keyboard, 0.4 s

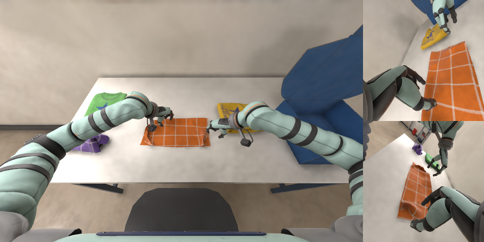R 145 474 264, 0 100 0, -89 0 46, 26, tips 12 13 105, 13 66 105, 5 37 62. L -71 472 329, 0 100 0, -72 0 -69, 26, tips 13 -13 104, 13 -66 105, 5 -36 62. Base. Head 0 48. Camera 565, 0 82 58, 100 0 0

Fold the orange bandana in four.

R> a47 f2 w46 q7 z2 thumb 0 -1 0 L> d11 f4 s13 e11 z2 thumb 0 1 0 index 0 -2 0
